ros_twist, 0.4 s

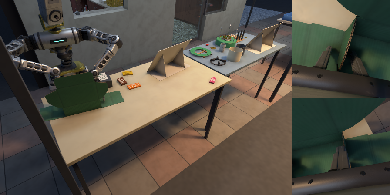R 469 -96 95, 54 -5 -84, -10 -100 0, 0. L 484 145 24, 38 -4 -92, -9 -100 1, 47. Base. Camera 1569 -20 881, -70 36 -62, 46 89 -1

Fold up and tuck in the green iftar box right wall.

right_twist: {linear: {x: 0.000, y: 0.000, z: 0.000}, angular: {x: 0.00, y: 0.00, z: 0.00}}
right_gripper: {position: 0.000}
left_twist: {linear: {x: 0.001, y: -0.001, z: 0.000}, angular: {x: 0.01, y: 0.01, z: 0.00}}
left_gripper: {position: 0.000}
cmd_vel: {linear: {x: 0.000, y: 0.000}, angular: {z: 0.000}}
